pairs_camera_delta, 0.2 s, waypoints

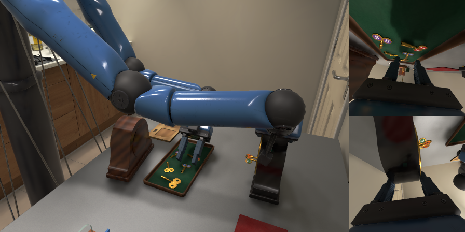R 271 49 678, 30 27 91, -92 -17 35, 67. L 39 131 779, -33 87 -36, 91 19 -37, 39. Base. Camera 493, 0 -90 -44

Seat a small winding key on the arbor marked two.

R: position x=-1 y=+2 z=+1 rotation rx=+0.1 ry=-0.4 rz=+0.5 grip=-10 | L: position x=-1 y=+8 z=+4 rotation rx=+0.0 ry=+0.3 rz=+0.2 | base forward=+0 left=+0 turn_left=+0.0
